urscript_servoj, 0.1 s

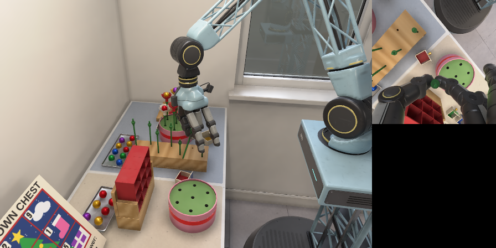R joints 48 29 64 119 -26 54 -104, 575 55 250, -7 6 -100, -70 71 10, 0, tips 0 -13 175, 30 99 175, 0 10 177, -30 95 176. Torso joints 485. Base. Camera 473 820 786, 13 -83 -54, -99 -16 0
servoj([0.8355, 0.4976, 1.1182, 2.0694, -0.4544, 0.9488, -1.8220])
rq_move(255)
set_thumb([0.000, -0.013, 0.175])
set_index([0.030, 0.099, 0.175])
set_middle([0.000, 0.010, 0.177])
set_ring([-0.030, 0.095, 0.176])
set_torso([0.485])
set_base([0.000, 0.000, 0.0000])

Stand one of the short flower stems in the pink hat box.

servoj([0.6780, 0.6104, 1.1344, 1.9599, -0.5558, 1.1399, -1.6179])
set_thumb([0.000, 0.001, 0.169])
set_middle([0.000, -0.012, 0.167])
set_base([0.000, 0.000, 0.0002])
